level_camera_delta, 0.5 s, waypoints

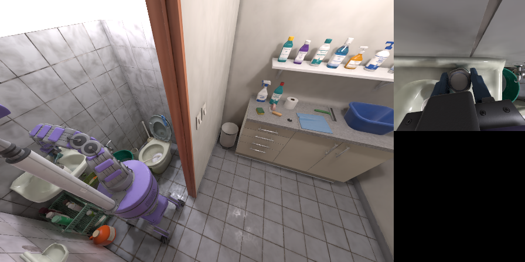R -1221 894 624, -46 89 8, 17 0 99, 44. Base. Camera 1785, -2 73 69, 100 3 0

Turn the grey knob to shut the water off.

R500500501501540500490 B500500500
